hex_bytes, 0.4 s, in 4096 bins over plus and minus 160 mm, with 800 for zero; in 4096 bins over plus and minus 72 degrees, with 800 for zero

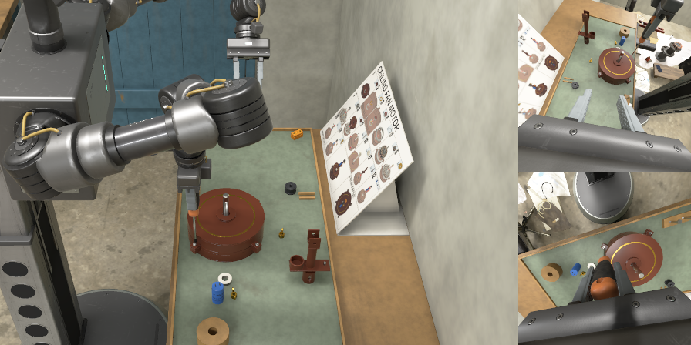R -113 1077 1051, 1 100 0, 3 0 100, 33. L 8 1005 1393, 3 71 -71, -100 0 -5, 46. Base. Camera 1294, 2 69 73, 100 -4 0

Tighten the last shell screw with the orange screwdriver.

8097FE843801800827FF0800800800800800800945800800800
